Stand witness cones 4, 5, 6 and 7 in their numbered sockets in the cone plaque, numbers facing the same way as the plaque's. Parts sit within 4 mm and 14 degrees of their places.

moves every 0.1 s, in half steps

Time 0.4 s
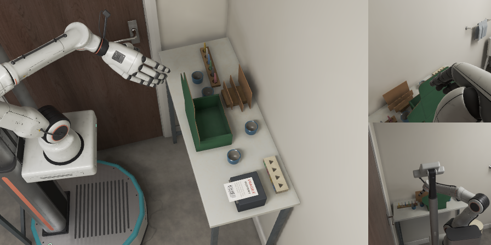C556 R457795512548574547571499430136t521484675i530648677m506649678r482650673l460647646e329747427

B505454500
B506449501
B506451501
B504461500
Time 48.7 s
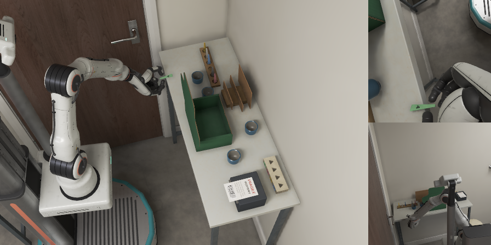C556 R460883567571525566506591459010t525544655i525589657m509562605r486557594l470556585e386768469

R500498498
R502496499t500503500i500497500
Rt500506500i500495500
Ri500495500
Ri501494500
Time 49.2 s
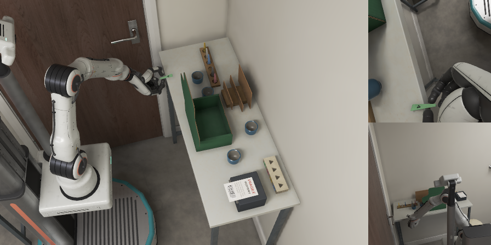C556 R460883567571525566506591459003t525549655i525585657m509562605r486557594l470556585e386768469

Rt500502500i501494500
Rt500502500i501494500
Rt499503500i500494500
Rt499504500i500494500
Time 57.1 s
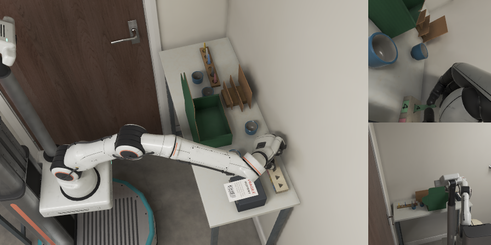C556 R577870445553585505509489599000t524552655i527577657m509562594r486559584l470558576e444795422

hold
R498498501
hold
hold
Rt501502499i500498499
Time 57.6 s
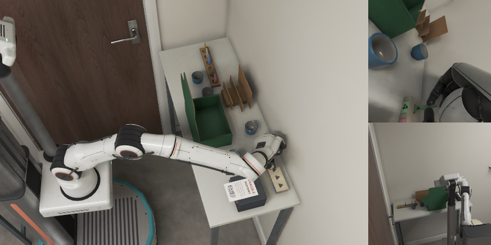C556 R577870445553585505509489599000t524552655i527577657m509562594r486559584l470558576e444795422

Rt500501500i500499500
Rt500499500i500501500
Rt500498500i500502500
Rt500497500i500503500
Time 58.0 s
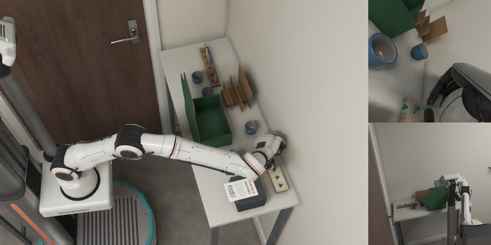C556 R577870445553585505509489599000t524550655i526578657m509562594r486559584l470558576e444795422

Rt501497500i500503500
Rt501492500i499510500m500500503r500499503l500499502
Rt500495500m500499508r500497505l500498506
Rm499500508r500497505
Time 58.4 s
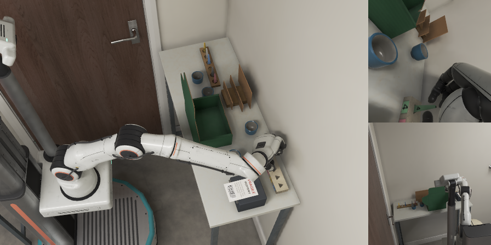C556 R577870445553585505509489599010t524544655i525588657m509561600r486557588l469556580e444795422

Ri499502500m499500507r500498504l501499505
Rr500500503
Rr500500503l501500502
R498488500m500500501l500500502
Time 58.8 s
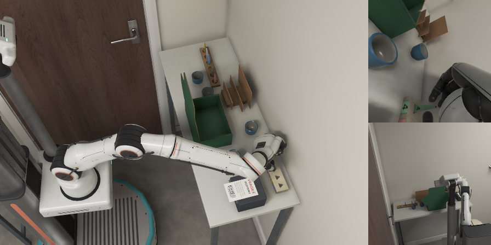C556 R577870445553585505509489599010t524544655i525589657m509562604r486556592l470556584e444795422

R498472500m500500501r500501502
R495456503498500500500
R489452510
R480454530497506505500l501500500
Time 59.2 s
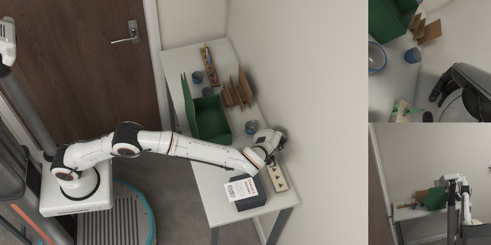C556 R576861446553585504510490599010t524544655i525589657m509561605r486557593l469555585e442792423

R470458554493512511500
R460464575488516515500
R455470588487522519500
R454476593487526519500
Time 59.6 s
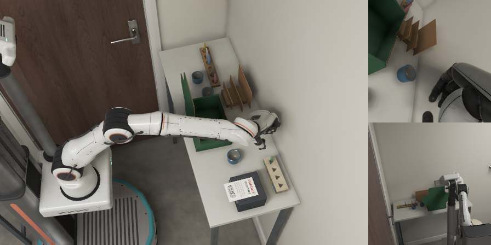C556 R567855462541591490525499597010t524544655i525589657m509561605r486557593l470556585e435784432

R451480595487526517500
R451480595488526515500
R454482593488526514500
R453484595489528510500
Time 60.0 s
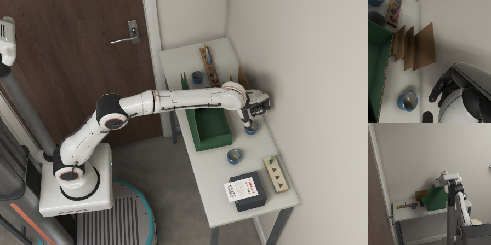C556 R556852482527593475543512590010t524544655i525589657m509561605r486557593l470556585e428779443

R453486597490528508500
R453490595490528506500
R454492593493530504500
R452492593493530502500
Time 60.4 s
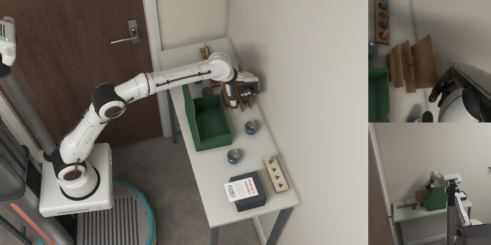C556 R545850502516592464561519577010t524544655i525589657m509561605r486557593l470556585e425778453

R452490593494530499500
R452492593495528497500
R452494593498528493500
R452498593501526490500
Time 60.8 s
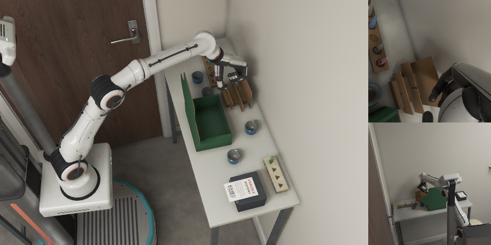C556 R535849523511591459577518561010t524544655i525589657m509561605r486557593l470556585e421780464

R453508589504522484500
R455518590507516479500
R459528587512510476500
R463536581516506477500
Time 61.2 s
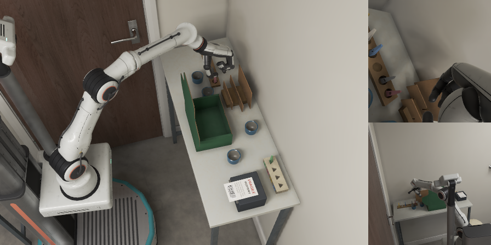C556 R526853543520591464585502552010t524544655i525589657m509561605r486557593l470556585e415780471

R471540567516500479500
R478540548513498483500
R486534530507498489500
R493522513
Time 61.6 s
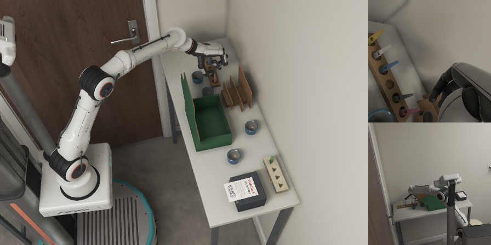C556 R523861553530591470585490552010t524544655i525589657m509561605r486557593l470556585e412780474

hold
hold
R499498496
hold
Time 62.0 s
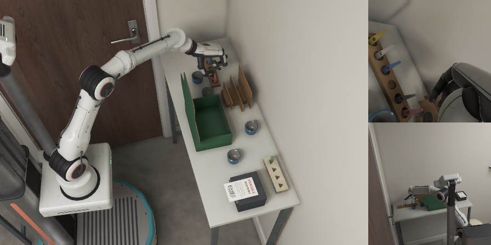C556 R523862553530591470584490553010t524544655i525589657m509561605r486557593l470556585e412780475

R499504498
R497516495502498499500
R498528493
R498532493500498500500
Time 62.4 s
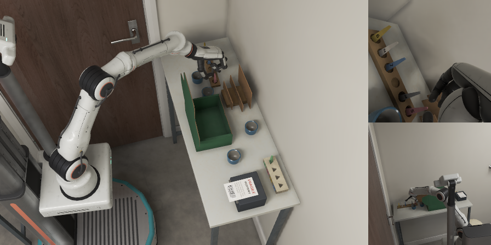C556 R523867553530591471584489553010t524544655i525589657m509561605r486557593l470556585e412780475

R497530497
R499526498
R499514498
R497504497
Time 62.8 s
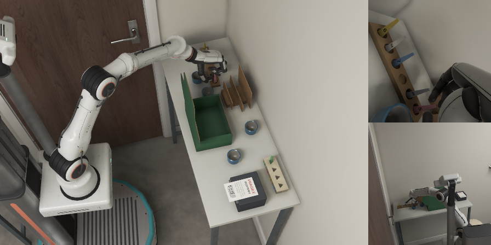C556 R523872553530591471584490554010t524544655i525589657m509561605r486557593l470556585e413781476

hold
hold
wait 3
R501496496
hold
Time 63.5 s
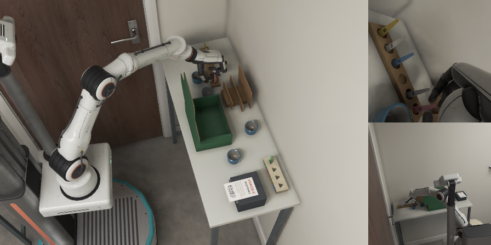C556 R523872553530591471584489554010t524544655i525589657m509561605r486557593l470556585e413781475

hold
hold
R496498499
Rt500503500i500496500
Rt500505500i500494500
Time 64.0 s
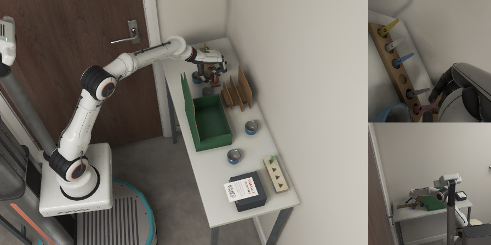C556 R523872553530591471584489554008t524545655i525588657m509561605r486557593l470556585e413781475

Ri501494500
Rt500503500i501494499
Rt500502500i501494499
Rt500503500i500494500
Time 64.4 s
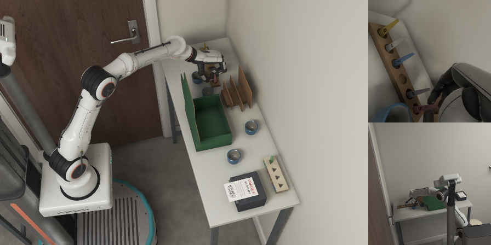C556 R523872553530591471584489554000t524549655i526581657m509561605r486557593l470556585e413781475

Rt500503500i500495500
Rt500504500i500495500
Rt500500499i500499499
Rt501501499i501497498m500501499r500500499l500500498
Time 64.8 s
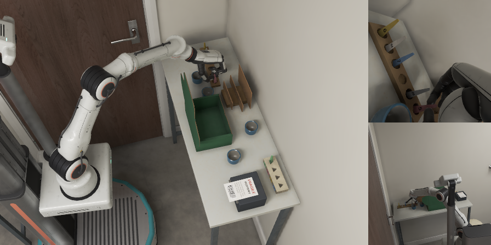C556 R523872553530591471584489554000t524551655i526578657m509561605r486557593l470556585e413781475

R496494499m500500496r500500496l500500496
R496480499t500503499m500500496r500500496
R499462498m500500496r500500496l501501496
R499456498m500500496r500501497
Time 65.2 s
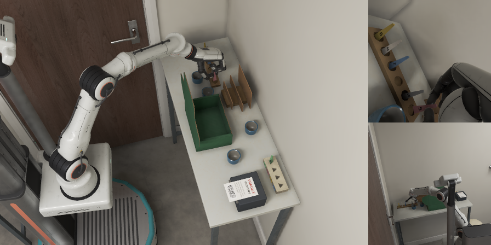C556 R523867553530591471584489554000t524552654i527577657m509562600r486557589l470556580e412780475

R499464498m500501497r500501497l500501498
R499480498
hold
R499496498
hold
R499496496
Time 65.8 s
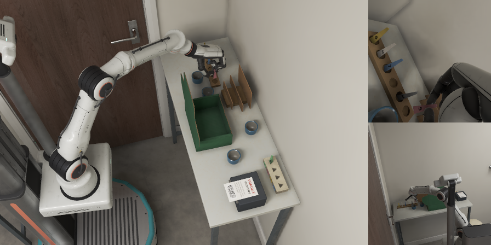C556 R523863553530591471584489554000t524552654i527577657m509562597r486558587l469557579e411779474

R504488484497502503500
R510476468494506509500
R519464449488506515500
R529454435482504520500
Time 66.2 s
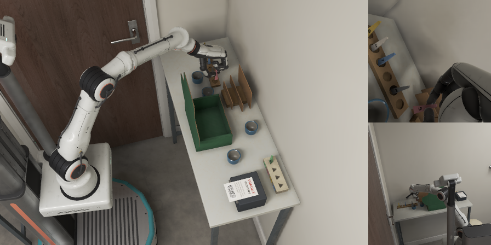C556 R525859546524591465586497552000t524552654i527577657m509562597r486558587l469557579e413780473

R538450425480502522500
R544454416481498520500
R546462408485492519500
R543474404492490516500
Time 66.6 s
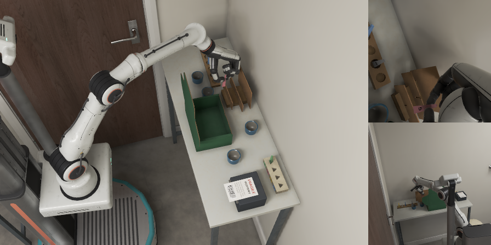C556 R533850528511588454583517553000t524552654i527577657m509562597r486558587l469557579e421783470

R542488399497490512500
R539498396502490509500
R537502396505490505500
R537504396506490501500
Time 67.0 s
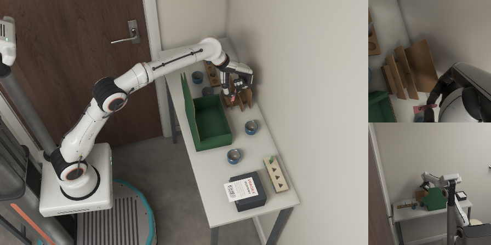C556 R542849507509589455577523559000t524552654i527577657m509562597r486558587l469557579e424781461

R537508396506490501500
R534508397506492501500
R535508395508492500500
R535506395509492498500
